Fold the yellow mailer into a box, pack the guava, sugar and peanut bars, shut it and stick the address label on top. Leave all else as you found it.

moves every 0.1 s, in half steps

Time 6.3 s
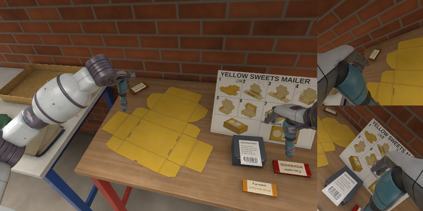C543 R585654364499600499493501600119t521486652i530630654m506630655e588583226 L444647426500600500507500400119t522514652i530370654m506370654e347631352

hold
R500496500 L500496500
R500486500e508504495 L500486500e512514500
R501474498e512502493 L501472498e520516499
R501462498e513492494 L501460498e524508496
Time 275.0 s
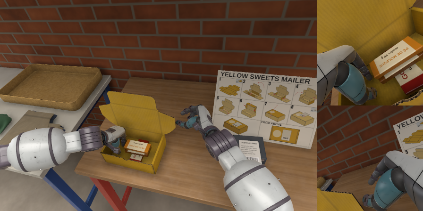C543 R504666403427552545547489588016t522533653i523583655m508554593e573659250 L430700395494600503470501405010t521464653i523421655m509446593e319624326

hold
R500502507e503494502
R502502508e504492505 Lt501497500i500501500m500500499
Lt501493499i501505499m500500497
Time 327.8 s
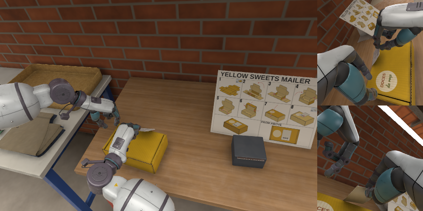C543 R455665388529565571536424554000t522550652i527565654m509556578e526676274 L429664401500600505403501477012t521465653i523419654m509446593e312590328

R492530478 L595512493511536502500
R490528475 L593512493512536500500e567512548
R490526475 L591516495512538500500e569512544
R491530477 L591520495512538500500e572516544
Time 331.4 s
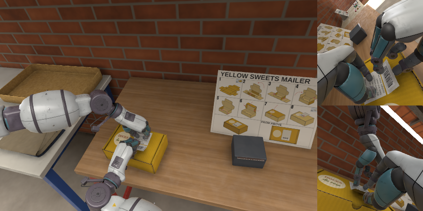C543 R452679378529565571536424554009t522537653i524577655m509554592e525683265 L458681394504598517402500520005t521460652i524424653m509446591e334600343

R489496476e499502497
R485496469500500500500e497506493
R487496472t499500500
R489500476t500503500
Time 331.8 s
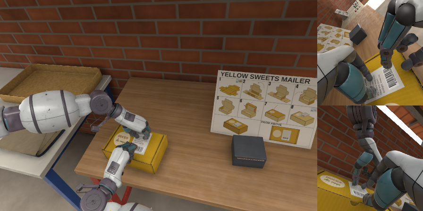C543 R449678371529564571536424554011t521535653i524577655m509554592e525684264 L458681394504598517402501520005t521461652i524424653m509446591e335600342

R490500479t500504500
R489500476
R490498479
R494500487
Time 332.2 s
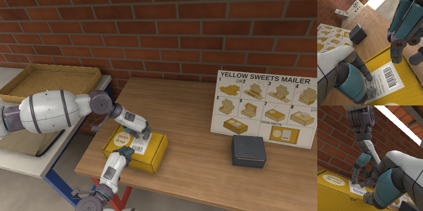C543 R447677366529564571536424554007t522538653i524577655m509554592e524686262 L458681394504598517402500521005t521461652i524424653m509446591e334600343

Re502498504
hold
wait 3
R500502504
R499504509
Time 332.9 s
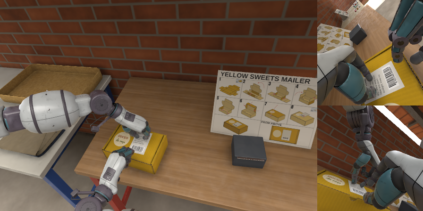C543 R447677366529564571536424554007t522538653i524577655m509554592e524685262 L458681394504598517402500521005t521461652i524424653m509446591e334600343

hold
hold
hold
R504512486 L496506502
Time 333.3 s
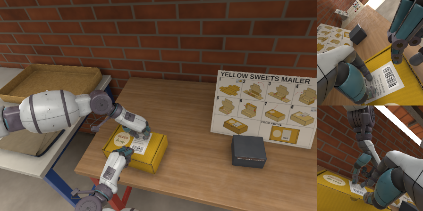C543 R447677367529564571536424554007t522538653i524577655m509554592e524685263 L458681394504598517402500521005t521461652i524424653m509446591e334600343

R508522472 L498492503
R511530462 L506486516
R512530463e520506470 L517486530t500502500i500497501m500500502
R516536472e519504474 L518500535
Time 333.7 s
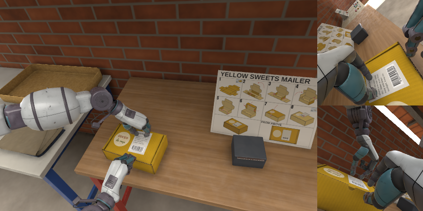C543 R448682360529564571536424554007t522538653i524577655m509554593e527688257 L459678397504599517402500521011t521465653i523420655m509446592e336600344

R515534488e515502481 L514510530
R508524498
L502504504
hold
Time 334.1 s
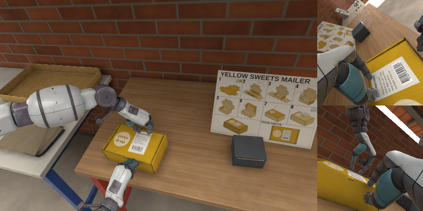C543 R451686359529564571536424554007t522538653i524577655m509554593e529688254 L461680401504599517402500521013t521466653i523418655m509446593e340601345

hold
hold
R503506499 L502504504
R506514499 L503506507
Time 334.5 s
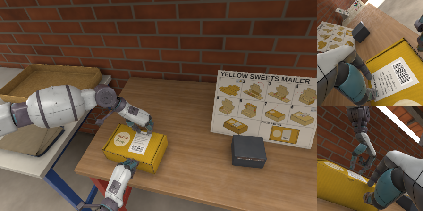C543 R451687359529564571537424554007t522538653i524577655m509554593e529688254 L461680401504598517402500521013t521466653i523418655m509446593e340601345

R510526499 L501512506
R514532500 L501516503
R514530504 Li499500500
R512524510 L498516499i499499500
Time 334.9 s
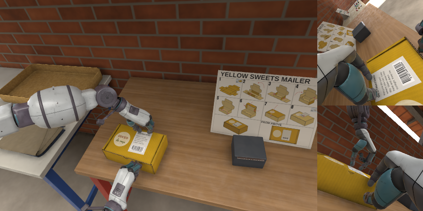C543 R453692358529564571536424554007t522538653i524577655m509554593e530688252 L461680402504598517402501521012t521465653i523420654m509446593e341602345

L492516490
Ri499503501 L487516475
R502504504 L484516466i499498501
Ri499506502 L483516463
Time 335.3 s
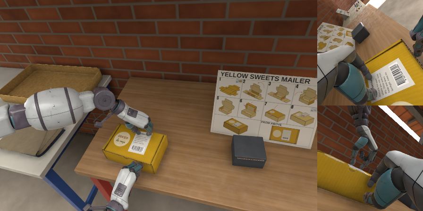C543 R453693359529564571536424554006t522538653i524574654m509554593e531689251 L460680398505598517402501520013t521465653i523419655m509446593e337602344

Ri499506502 L484516466e478494490
Ri499506502e503496507 L487516465e479492491
Ri499507502 L487516465i500501500e480494490
L485516464e480498490
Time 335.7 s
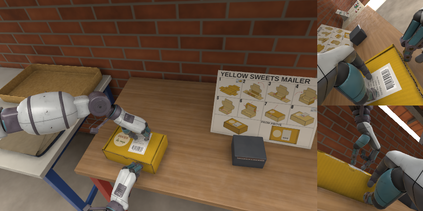C543 R453693359529564571536424554006t522538653i524574655m509554593e531688252 L457680391505598518402501520014t521465653i523417655m509446593e332600341

Ri499508501 L485516464e480498490
L483516463i500502499e480498490
Ri499508501 L484516466
Ri498509502 L484514466
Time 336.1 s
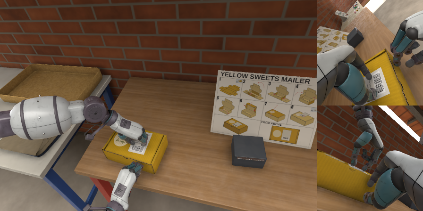C543 R453693359529564571536424554006t522538653i524576654m509554593e531688252 L455681385505598517402501520013t521465653i523418655m509446593e328600339

L484514466
Ri498509502 L486514467
L491514477
Ri498509502
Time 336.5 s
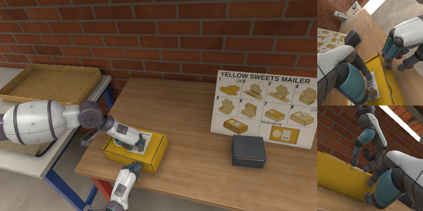C543 R453694359529564571536424554007t522538653i524576654m509554593e531688252 L452681379505598518402501520012t521465653i523419654m509446593e324599337

Ri498510502 Lt501500500
L498512499i500500501
R504498505 L498508499
R499492494i498511502 L498494499
R495480482499500502500t500499500i498513502 L496472500499498502500t500502500i499498500e492480497
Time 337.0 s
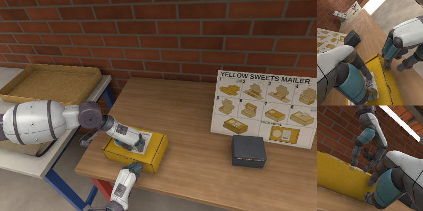C543 R453693358529564571536424554009t522538653i523580656m509554593e531689251 L452681378504598517402501520013t522465653i523419655m509446593e324599336

R499456468492494502500t500495500i498513500 L487446506499486497500t500505500i499494500e477470488
R509436460482486502500t500492500i499507499 L472430510497474493500t500508500i499491500e461466475
R524430459476482501500t500490500i500502498 L458436513495466492500t500510500i499490499
R542436461475482503500t500489500i500502499e569468492 L450446515495464492500t500511500i499490499
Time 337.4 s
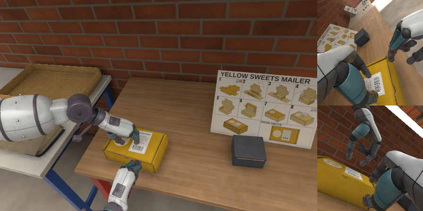C543 R455682351522572566532431565022t521531653i522592655m509554593e538686250 L447668380505599516400504505025t521473653i522410655m509446593e317593332

R564446470475482503500t500489500i500505499e587460487 L437464516495462492500t500511500i499489500
R584450480475482503500t500489500i500508500e600448481 L429474518495464492500t500511500i500490500
R595452485475484503500t500489500i500510500e605438477 L424482518495464492500t500507500
R597452486475484503500e606430476 L421484518495464492500i500497500
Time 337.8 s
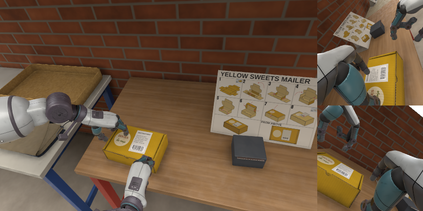C543 R470672346513583554524444579040t521517653i522600655m509554593e557676247 L433662384506599514403509479044t521486653i522398654m509446593e305591322

R596450488475482503500e604422475 L420484517497464493500
R595450490475482503500e602414471 L419484519497464493500
R595450490475484503500e598406466 L420484520497464493500
R589454491477484502500e588408464 L421484518497464491500
